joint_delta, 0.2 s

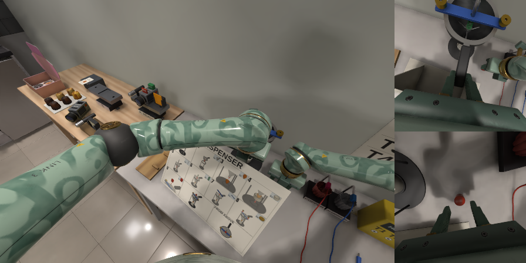R joints 57 56 -92 95 -135 73 63, 384 -326 913, 0 0 -100, -60 -80 0, 46. L joints 70 -8 -86 83 77 -96 88, 417 -167 1093, 35 -23 -91, -53 -85 1, 24. Torso joints 502. Base. Head 0 47. Camera 104 -1 1539, 68 0 -73, -1 -100 0

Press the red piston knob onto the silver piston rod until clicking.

R500497500496501500499500 L499500500500499502499495 B500500500
